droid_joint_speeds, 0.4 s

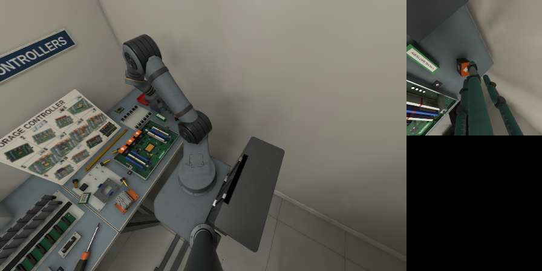R joints 57 -45 39 104 -47 65 -15, 421 -315 86, -30 -35 -89, 16 -93 32, 48. Torso joints 790. Base. Camera -28 110 751, 25 -44 -86, -87 -49 0

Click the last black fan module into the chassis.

[0.52, 0.10, -0.19, 0.15, 1.36, -0.72, -0.63, 0.63, 0.000, 0.000, 0.000, 0.000]
